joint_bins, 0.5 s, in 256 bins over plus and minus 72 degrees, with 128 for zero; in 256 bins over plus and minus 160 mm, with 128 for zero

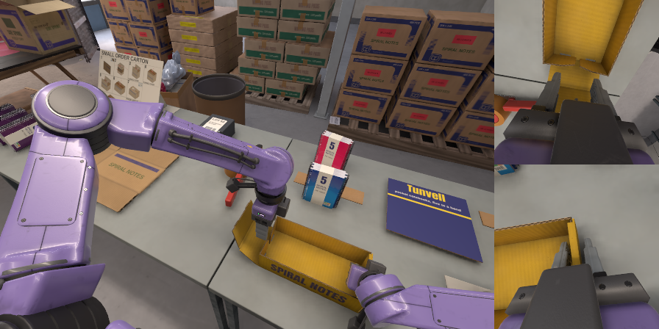R joints 111 31 43 126 -120 -72 134, 481 -124 27, 62 -2 -78, 1 -100 4, 27. L joints 123 36 51 112 -49 -77 -4, 453 141 109, 1 1 -100, -100 -2 -1, 54. Torso joints 695. Base. Head 26 43. Camera 123 36 637, 66 32 -68, 44 -90 0

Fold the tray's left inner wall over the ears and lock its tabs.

128 128 128 128 128 128 128 74 147 121 111 128 141 134 197 169 127 128 128 128 128 128
